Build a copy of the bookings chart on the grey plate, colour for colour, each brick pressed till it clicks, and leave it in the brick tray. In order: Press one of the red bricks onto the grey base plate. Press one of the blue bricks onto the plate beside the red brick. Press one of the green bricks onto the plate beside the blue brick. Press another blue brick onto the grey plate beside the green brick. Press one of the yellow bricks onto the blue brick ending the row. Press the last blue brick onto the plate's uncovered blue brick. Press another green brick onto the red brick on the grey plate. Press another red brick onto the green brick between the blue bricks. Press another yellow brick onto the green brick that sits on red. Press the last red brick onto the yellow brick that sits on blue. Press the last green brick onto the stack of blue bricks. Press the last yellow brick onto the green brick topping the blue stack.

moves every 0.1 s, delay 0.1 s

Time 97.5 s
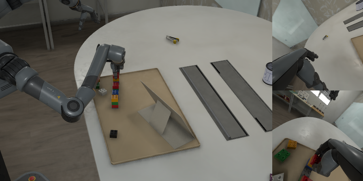C538 R474773634499600500500500600025t517526623i525568625m506568624r486543556e433751537 L437726684501600500432501426096t517513622i529394623m506393625r482393621e338696697

Rt500499500i500501500
R500500499t500499500i500502500m500502500
R500498499t500499500i500502500m500502500
R500489500t500494500i501505500m500505500r500499502
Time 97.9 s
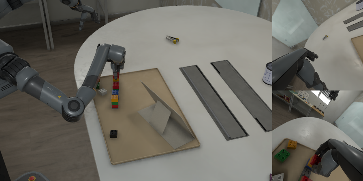C538 R474773634499600500500500600030t517524623i526570625m506570624r486543556e434751537 L437726684500600500432501426096t517513622i529394623m506393625r482393621e338696697

R499481500500498500500t500491500i501509500m500510500r500499505
R497482500500492500500i501507500m500507500r500499505
R495488500500487500500t500499500i500501500m500501500r500499505
R494492500500484500500m500497500r500499505
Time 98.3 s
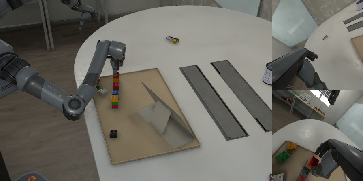C538 R473767634499600500495500600045t517516623i526578625m506579625r487542560e435748538 L437726684500600500432501426096t517513622i529394623m506393625r482393621e338696697

R493495499500482500500r500499504
R493497499500481500500m500498500r500499503
R493498499500480500500r500499502
R492498499500481500500
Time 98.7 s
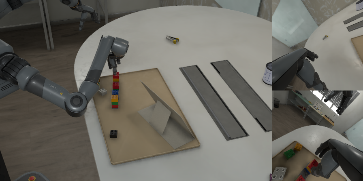C538 R471764634499600500469500595041t517518623i526576625m506576625r487541565e437747541 L437726684500600500432501426096t517513622i529394623m506393625r482393621e338696697

R492498500500481500500
R492499500500481500500
R492499499500481500500
R491499498500481500500
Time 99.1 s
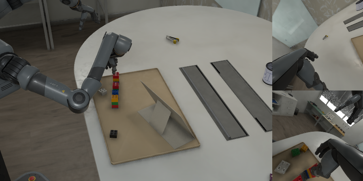C538 R467764633500600500443500582041t517518623i526576625m506575625r487540567e439746546 L437726684500600500432501426096t517513622i529394623m506393625r482393621e338696697

R491500498500481500500
R490500499500481500500e505490506
R490500499500481500500e508480502
R489500497500481500500e507479499
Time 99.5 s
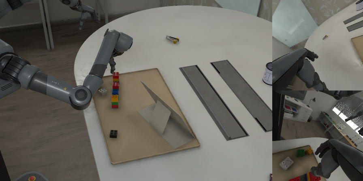C538 R463764633500600500421500562041t517518623i526576625m506575625r487540567e441744550 L437726684500600500432501426096t517513622i529394623m506393625r482393621e338696697

R488501497500481501500e506482501
R487502496500481501500e504486501
R486503496500481500500e504485501
R484504495500481500500e503484498
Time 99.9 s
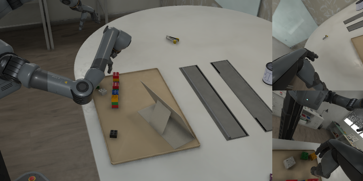C538 R458764631500600500407500536041t517518623i526576625m506575625r487540567e444736550 L437726684500600500432501426096t517513622i529394623m506393625r482393621e338696697

R483506493500482500500e502490499
R484508492500484500500e501493498
R486510493500486500500e501492498
R491512495500490500500e500497498
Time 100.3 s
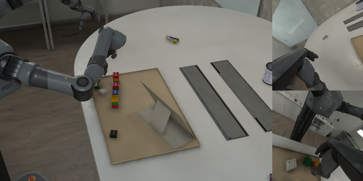C538 R451767628500600500400500510041t517518623i526576625m506575625r487540567e444731549 L437726684500600500432501426096t517513622i529394623m506393625r482393621e338696697

R495512497500495500500e499503498
R498509499e499504499
R499506500e500500500
hold
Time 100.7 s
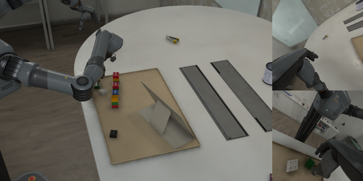C538 R449772627501600500400501500041t517518623i526576625m506575625r487540567e444731549 L437726684500600500432501426096t517513622i529394623m506393625r482393621e338696697

R500500500
hold
hold
R500504500
R499509499
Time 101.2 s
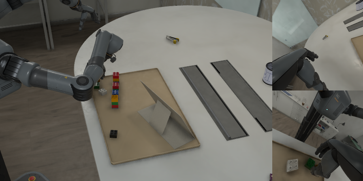C538 R449773627500600500400500500041t517518623i526576625m506575625r487540567e444730549 L437726684500600500432501426096t517513622i529394623m506393625r482393621e338696697

R499515499
R499517500
R500513500
R500507500t500502500i500497500m500498500
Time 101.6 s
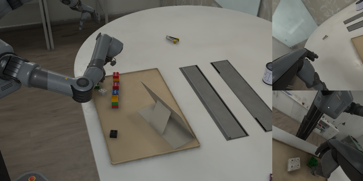C538 R448778627500600500400500500041t517518623i526576625m506575625r487540567e444733548 L437726684500600500432501426096t517513622i529394623m506393625r482393621e338696697

R501504500t500504500
R503503500t501512499i499493499m500495499r500501498
R505502500t500501500i500498500m500499500r500501500
R506501500t500499500i500501500r500500501
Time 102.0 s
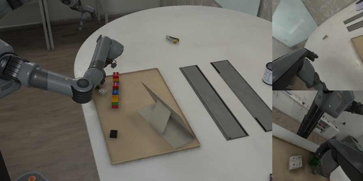C538 R449781627500600500400500500034t517522623i526572625m506573624r487540566e444734549 L437726684500600500432501426096t517513622i529394623m506393625r482393621e338696697

R504503500
R503506500t500502500i500499500
R502507500t500504500i500499500
R500505500
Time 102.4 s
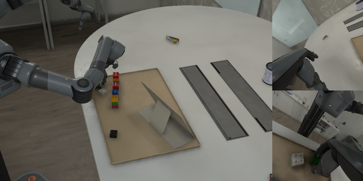C538 R451782627501600500400501500034t517522623i526573625m506573624r487540567e444734549 L437726684501600500432501426096t517513622i529394623m506393625r482393621e338696697

Rt500504500
hold
Rt501512497i499492498m500494498r500500498
Rt502525492i499485497m500487496r500500497
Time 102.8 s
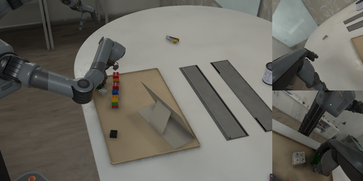C538 R451784627500600500400500500030t517526624i526572625m506573625r487540567e444735549 L437726684500600500432501426096t517513622i529394623m506393625r482393621e338696697

R500498500t504535485i498479494m500481493
R501490500500501501500r500500497
R501482499500503501500t505535485i498480494m500482494r500500497
R502481496500509500500r500500497
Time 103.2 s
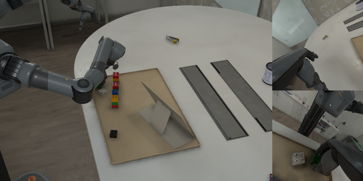C538 R451782627500600500400500501025t516528623i526570625m506571624r487540564e444734549 L437726684500600500432501426096t517513622i529394623m506393625r482393621e338696697

R504483493500515500500m500482493r500500497
R506485492500518500500
R508487491500519500500r500500497
R509488490500519500500
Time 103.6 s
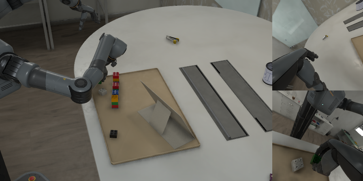C538 R453774625500600500402500520025t516528623i526570625m506571624r487540560e443730543 L437726684500600500432501426096t517513622i529394623m506393625r482393621e338696697

R509488490500519500500
R510487489500518500500r500501498
R511486488500518500500e492477480
R512487488500519500500
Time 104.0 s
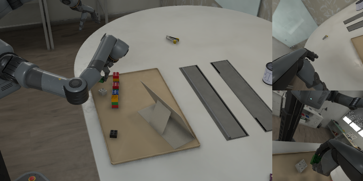C538 R457769620500600500412500547025t516528623i526570625m506571624r487540558e440723534 L437726684500600500432501426096t517513622i529394623m506393625r482393621e338696697

R513488488500519500500r500502499
R512490488500519500500
R512492488500519500500
R511493488500518500500
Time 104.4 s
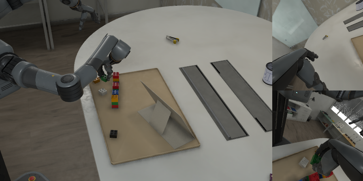C538 R463763615500600500429500571025t516528623i526570625m506571624r486543556e436712526 L437726684500600500432501426096t517513622i529394623m506393625r482393621e338696697

R511495488500518500500
R510498489500519500500
R510499490500519500500
R509501490500519500500
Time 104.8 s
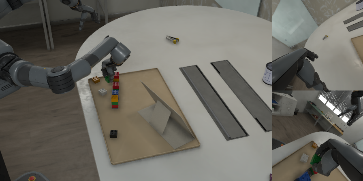C538 R468761610500600500453500588025t516528623i526570625m506571624r486543556e429698522 L437726684500600500432501426096t517513622i529394623m506393625r482393621e338696697

R508503490500519500500
R508505490500519500500
R508506490500518500500e489481502
R507508491500516499500e492489499
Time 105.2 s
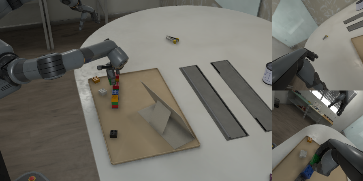C538 R472763605500600500480500598025t516528623i526570625m506571624r486543556e422684523 L437726684500600500432501426096t517513622i529394623m506393625r482393621e338696697

R506509493500514499500e494495497
R504511495500509500500e498500498
R502511498500505500500e501503499
R500509500e502504499
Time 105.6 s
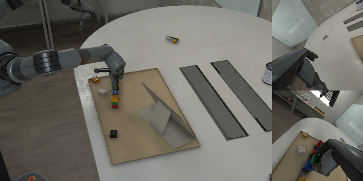C538 R475767602500600500500500600025t516528623i526570625m506571624r486543556e420681523 L437726684500600500432501426096t517513622i529394623m506393625r482393621e338696697

R500505500
Rt506535485
hold
R499500500
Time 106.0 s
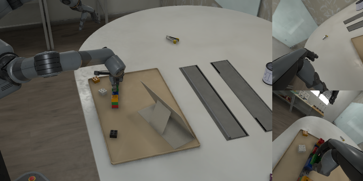C538 R475769602500600500502500600025t516528623i526570625m506571624r486543556e421682522 L437726684500600500432501426096t517513622i529394623m506393625r482393621e338696697

hold
hold
hold
R500502499500500501500
R500504498
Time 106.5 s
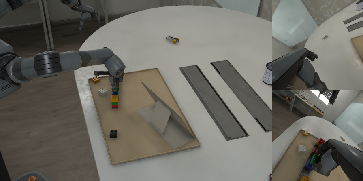C538 R475769602500600500502500600025t517528623i526570625m506570624r486543556e421682522 L437726684500600500432501426096t517513622i529394623m506393625r482393621e338696697

R500505498
R500504499
R500503500
R500502500
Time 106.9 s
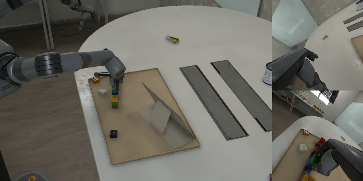C538 R475771601499600500502500600025t517528623i526570625m506570624r486543556e421683522 L437726684500600500432501426096t517513622i529394623m506393625r482393621e338696697

hold
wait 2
R499503500
R500505500
R500506500
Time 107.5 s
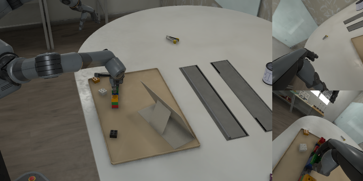C538 R475772601499600500502500600025t517528623i526570625m506570624r486543556e421684522 L437726684500600500432501426096t517513622i529394623m506393625r482393621e338696697

R500508500500500501500
R500510500
R500510500
hold
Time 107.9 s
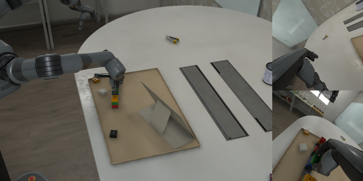C538 R475773601499600501502499600025t517528623i526569625m506570624r486543556e422685522 L437726684501600500432501426096t517513622i529394623m506393625r482393621e338696697

hold
R500505500t503519494i499490497m500491497
R500501500t501500500i500499500m500499500
R500501500t500499500i500501500m500501500
R499500500t500499500i500502500m500502500
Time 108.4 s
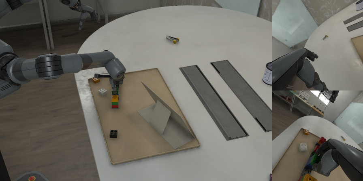C538 R475773601499600501502499600026t517527623i526570625m506571624r486543556e422685522 L437726684501600500432501426096t517513622i529394623m506393625r482393621e338696697

Rt500499500i500502500m500502500
R499497500t500499500i500503500m500503500
R500489500t500492500i500505500m500505500r500499504
R499481502500499500500t500493500r500497506
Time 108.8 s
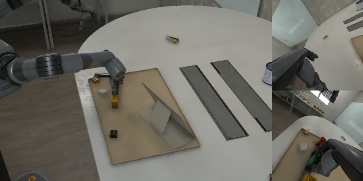C538 R475772601499600500502500600031t517525623i526572625m506573624r486543556e422684522 L437726684500600500432501426096t517513622i529394623m506393625r482393621e338696697

R493479512500494500500t500495500i500501500m500502500r500498507
R485481524500489500500m500499501r500499506
R478486534500486500500r500500505
R473492540500483500500
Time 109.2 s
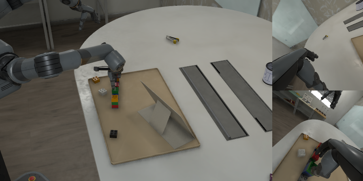C538 R471764606499600500493500600041t517518623i526575625m506577624r487540563e421684522 L437726684500600500432501426096t517513622i529394623m506393625r482393621e338696697

R471498542500482499500m500499500
R470502542500482499500
R470507540501482500500
R472511537501482500500
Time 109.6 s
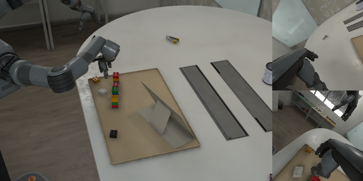C538 R459763624499600499467500594040t516518623i526575625m506575625r487540566e432704523 L437726684500600500432501426096t517513622i529394623m506393625r482393621e338696697

R475514531500484500500
R479515525500488500500
R487514515501493500500
R494512506501496499500
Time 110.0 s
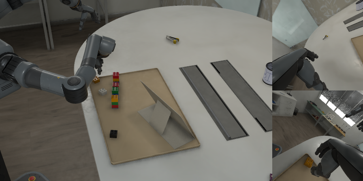C538 R448768638499600499446500584040t516518623i526575625m506575625r487540566e440722534 L437726684500600500432501426096t517513622i529394623m506393625r482393621e338696697

R498509501
R500506499
hold
hold
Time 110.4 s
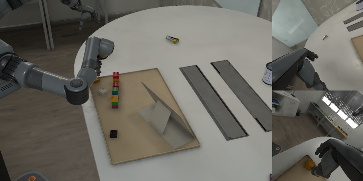C538 R446772640500600500443500582040t516518623i526575625m506575625r487540566e441725536 L437726684500600500432501426096t517513622i529394623m506393625r482393621e338696697

hold
R500504499
R500509498
R500515498
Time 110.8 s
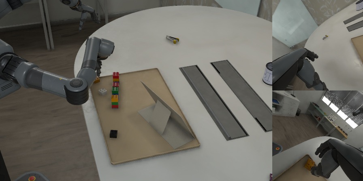C538 R447773640500600500443500582040t516518623i526575625m506575625r487540566e441725536 L437726684500600500432501426096t517513622i529394623m506393625r482393621e338696697

R500518499500501500500
R500515499
R500509499t500503500i500498500m500497500
R502505498t501505499i500497499m500497499
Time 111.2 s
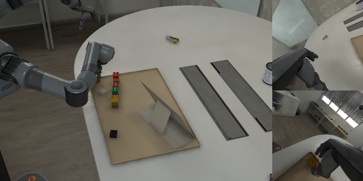C538 R447780639500600500444500583040t516518623i526575625m506575625r487540566e440727535 L437726684500600500432501426096t517513622i529394623m506393625r482393621e338696697

R503503495t500502500i500498500m500498500
R505501492t500505499i500497499m500497499
R506500490t501511498i500495499m500494498r500500497
R505503492t500499500i500500501m500501500r500500501
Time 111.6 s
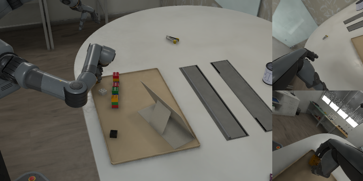C538 R448782637500600500444500583034t517522623i526572624m506572624r487540566e440727534 L437726684500600500432501426096t517513622i529394623m506393625r482393621e338696697

R503506495t500498501i500500501m500499501r500500501
R501507498t500501500i500498500m500498500r500500501
R501505500t500506499r500500499
Rt501508499i500496499m500496499r500500497
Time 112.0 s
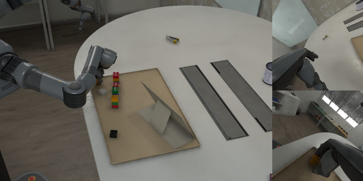C538 R449783635500600500444500583030t517524623i526571625m506570624r487540567e439727533 L437726684501600500432501426096t517513622i529394623m506393625r482393621e338696697

R500501500t500508499m500496499
Rt500508498i500496499r500500497
Rt500510498i500495499m500495499
R500500500t501511498i500494499m500494499
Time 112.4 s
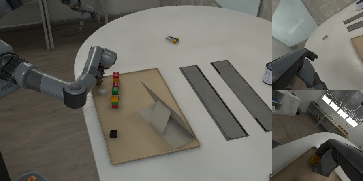C538 R450784635500600500444500583027t517526623i526570624m506570624r487540563e439727533 L437726684501600500432501426096t517513622i529394623m506393625r482393621e338696697

R500492500
R502483498500501500500t501513497i499493499m500493498r500501499
R509475490500506500500t501515497i499492499m500492498e496478489
R516472480500511501500t501516496m500491497e491466483
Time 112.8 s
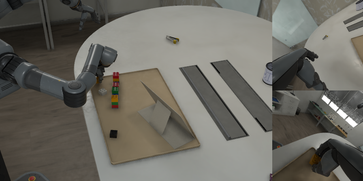C538 R451779634500600500445500584027t517526623i526569624m506569624r487541562e439725532 L437726684500600500432501426096t517513622i529394623m506393625r482393621e338696697

R522471474500514500500t502517496i499491498r500500499
R526472471500516500500t502518495m500490497
R528474469500517500500
R528478468500516500500t502520494i499490497m500489496r500500499
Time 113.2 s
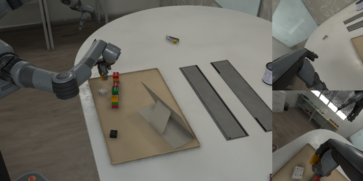C538 R461767622500600500465500594026t517526623i526569625m506569625r487541561e433708524 L437726684500600500432501426096t517513622i529394623m506393625r482393621e338696697

R527483466499516501500t502521494
R525490464499516501500t502522493i499489497m500489496
R520498468500513500500t503523493m500488496r500500499
R515504474500510499500t503524492i499488497
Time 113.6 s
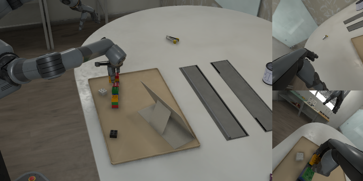C538 R473761607500600500489500599026t516526623i526569624m506569624r487541560e423685523 L437726684500600500432501426096t517513622i529394623m506393625r482393621e338696697

R508508485499506500500
R503509494t503526491i499487497m500487495
R500508499500500500500
R499505501t503527490i499486496m500485494r500501499
